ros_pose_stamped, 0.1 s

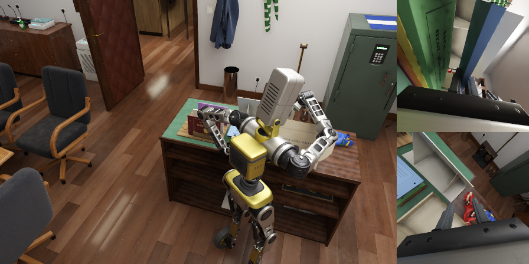R 531 212 1131, 39 51 -77, 88 4 47, 42. L 244 385 887, 96 27 0, -1 0 100, 10. Base. Camera -799 -767 2170, 39 67 -63, 85 -52 -2
right_pose: {position: {x: 0.5306, y: 0.2122, z: 1.1310}, orientation: {x: -0.602, y: -0.722, z: -0.340, w: 0.015}}
right_gripper: {position: 0.0420}
left_pose: {position: {x: 0.2445, y: 0.3846, z: 0.8873}, orientation: {x: 0.424, y: 0.563, z: 0.563, w: 0.430}}
left_gripper: {position: 0.0097}
base: {forward: 0.0000, left: 0.0000, turn_left: 0.000}

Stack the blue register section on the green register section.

right_pose: {position: {x: 0.5305, y: 0.2120, z: 1.1311}, orientation: {x: -0.602, y: -0.722, z: -0.340, w: 0.015}}
left_pose: {position: {x: 0.2440, y: 0.3846, z: 0.8830}, orientation: {x: 0.423, y: 0.558, z: 0.569, w: 0.431}}
left_gripper: {position: 0.0005}
base: {forward: -0.0001, left: 0.0001, turn_left: 0.000}
